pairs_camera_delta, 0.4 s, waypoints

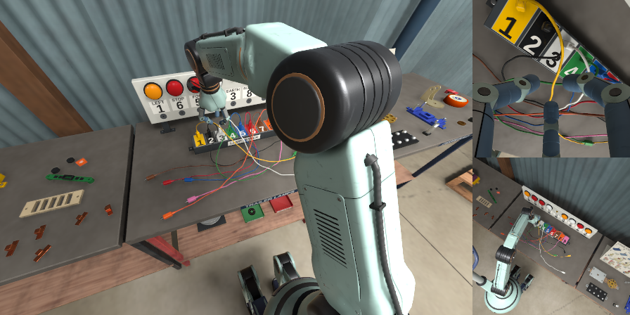R -77 -147 643, 1 43 90, 89 -41 19, 29, tips 0 -23 147, 20 11 147, -19 11 147. Base. Head -18 50. Camera 567, 0 -65 -76

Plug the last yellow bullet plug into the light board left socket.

position x=+80 y=-13 z=-15 rotation rx=+2.4 ry=+0.5 rz=+26.1 thumb thumb_x=+0 thumb_y=+0 thumb_z=+0 index index_x=+0 index_y=-1 index_z=-1 middle middle_x=+0 middle_y=+0 middle_z=+0 | base forward=+0 left=+1 turn_left=+0.0 | head pan=+0.1 tilt=+0.0
